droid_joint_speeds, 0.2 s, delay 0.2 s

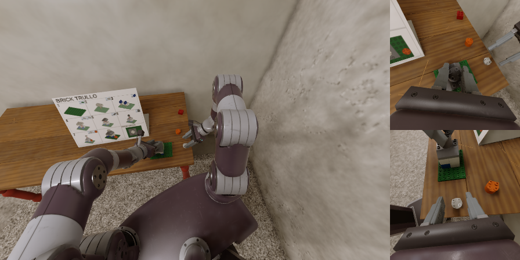R joints 32 31 52 90 -110 -48 -170, 379 -203 53, 23 67 -70, 95 -32 1, 51. L joints -21 -3 94 64 124 28 29, 435 -45 90, 44 -58 -68, -80 -60 0, 30. Torso joints 685. Base. Camera -1 -36 790, 48 -28 -83, -51 -86 0

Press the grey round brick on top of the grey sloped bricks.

[0.00, -0.01, 0.01, 0.01, 0.00, 0.00, -0.01, 0.45, 0.00, -0.10, -0.04, 0.11, -0.04, -0.02, 0.05, 0.78, 0.000, 0.000, 0.000, 0.00]
